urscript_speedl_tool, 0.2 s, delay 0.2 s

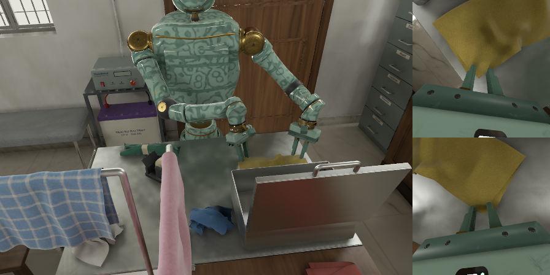R 131 750 886, 20 96 -21, -71 -1 -70, 25. L 352 752 897, -17 96 -22, -78 1 63, 25. Base. Camera 769, -2 59 81, 100 3 0

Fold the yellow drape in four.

speedl(in_tool([0.003, -0.002, 0.006, 0.00, 0.00, 0.00]), a=5) # right
rq_move(196) # right
speedl(in_tool([-0.001, -0.001, 0.003, 0.00, 0.00, 0.00]), a=5) # left
rq_move(198) # left
set_base([0.000, 0.000, 0.00])
